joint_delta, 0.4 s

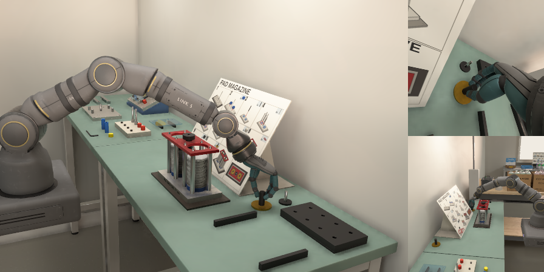R joints 21 51 -11 67 2 26 11, 610 -288 887, 0 0 -100, 80 -60 0, 9, tips 13 26 104, 20 49 106, 5 48 105. Torso joints 525. Base. Camera 8 -1090 1340, 44 85 -29, 89 -46 3

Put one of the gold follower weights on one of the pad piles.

R500463499482499554495491t501509498i499497499m500498499
